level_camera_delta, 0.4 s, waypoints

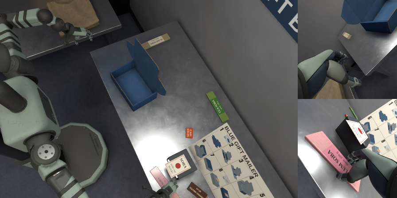R 142 1285 43, 0 100 -1, 79 1 61, 43, tips 13 12 104, 18 68 105, 3 68 105, -11 68 102. L -335 1137 837, -1 100 1, -91 0 -42, 70, tips 13 2 104, 18 -81 106, 3 -80 106, -10 -81 102. Base. Camera 2097, 4 92 39, 100 -4 0

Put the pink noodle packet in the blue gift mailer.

R499495500500501501484t500520496i499487498m500493499r500496499 L500500500500500500501t500500500i500500500m500500500r500500500 B500500500
